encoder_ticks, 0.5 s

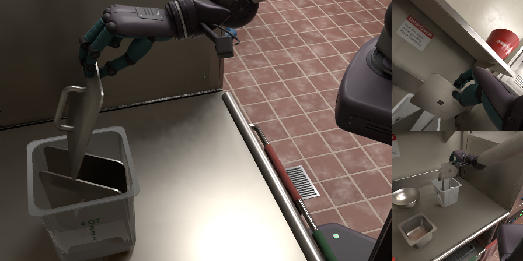R joints -51 21 0 107 15 -28 -13, 460 481 362, 49 46 -74, 52 52 68, 1, tips 16 41 123, 23 57 125, 7 57 126, -10 42 56, -22 42 51. Torso joints 810. Camera 37 931 784, 36 -65 -68, -87 -48 0
1462,2283,2048,3267,2223,1727,1897,1,16,41,123,23,57,125,7,57,126,-10,42,56,-22,42,51,810

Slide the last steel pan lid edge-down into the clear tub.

1853,2346,2447,3145,1681,1985,2188,0,17,54,118,22,47,122,6,46,120,-11,43,56,-21,41,52,810
